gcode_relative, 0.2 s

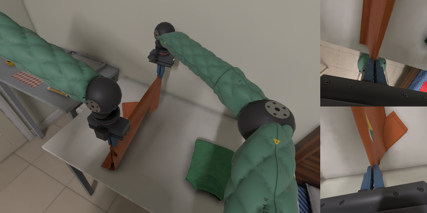R 943 89 230, 0 0 -100, 0 100 0, 4. L 520 90 229, 0 0 -100, 0 -100 0, 4. Base. Camera 287 -124 711, 67 20 -71, 37 -93 9

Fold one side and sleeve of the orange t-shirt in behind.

T1 G91 G1 X-0.7 Y11.0 Z30.3 A0.0 B-0.4 C-1.2 S3.3
T2 G91 G1 X-0.6 Y18.2 Z30.0 A0.1 B0.0 C-1.2 S3.5
